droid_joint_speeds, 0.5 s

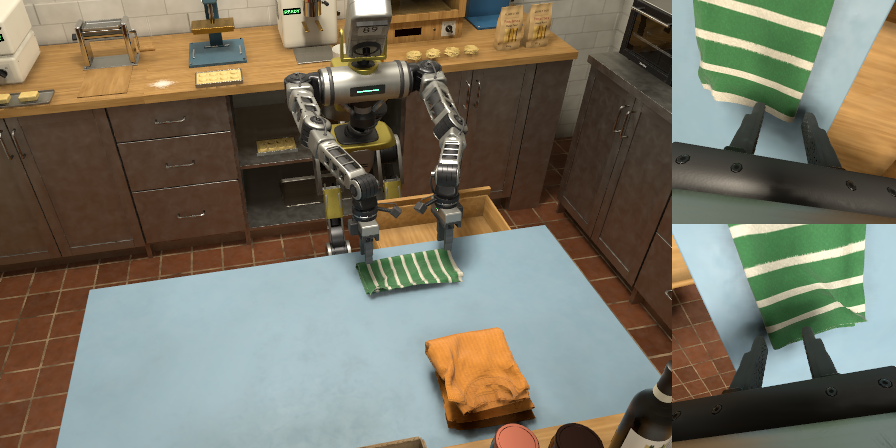R joints 90 1 -104 23 -80 76 -71, 657 -125 872, 16 0 -99, 99 4 16, 40. L joints 79 0 -55 30 -129 89 -64, 643 105 870, 14 0 -99, -99 -4 -14, 43. Torso joints 348. Base. Camera 1832 -397 1932, -78 12 -62, 18 98 -2

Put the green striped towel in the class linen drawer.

[-0.09, -0.08, 0.00, -0.14, -0.01, -0.05, -0.05, 0.63, -0.04, -0.04, -0.02, -0.10, 0.00, -0.11, -0.04, 0.61, 0.000, 0.000, 0.000, 0.000]
